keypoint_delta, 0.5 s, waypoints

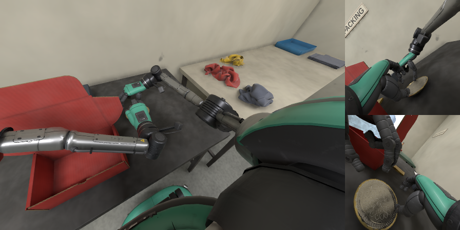R -198 446 414, -37 91 -20, -79 -42 -44, 46, tips 15 17 124, 24 77 125, 6 78 125, -10 40 67, -21 39 60. L -120 397 331, -34 74 58, 37 67 -64, 40, tips 15 -19 124, 24 -74 125, 6 -74 125, -10 -40 66, -22 -39 60. Base. Head -30 44. Camera 481, 5 77 63, 100 -7 0

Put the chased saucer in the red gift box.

R499507501504502501497498497t501497501m500500500r500500499l500500500 L490523517501504498498498504t500501500i500501500m500500500r500500499l501500500 B500500500
